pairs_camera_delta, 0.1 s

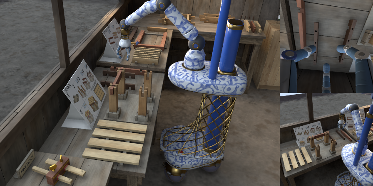R -110 -272 2089, -2 85 53, -54 44 -72, 58, tips 0 -37 147, 32 19 147, -32 19 147. Base. Camera 1816, 3 -85 -53

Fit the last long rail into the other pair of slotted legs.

position x=+4 y=-8 z=+51 rotation rx=+0.4 ry=-7.5 rz=-4.0 grip=-1 index index_x=-1 index_y=-1 index_z=+0 middle middle_x=+0 middle_y=+0 middle_z=+0 | base forward=+0 left=+0 turn_left=+0.0
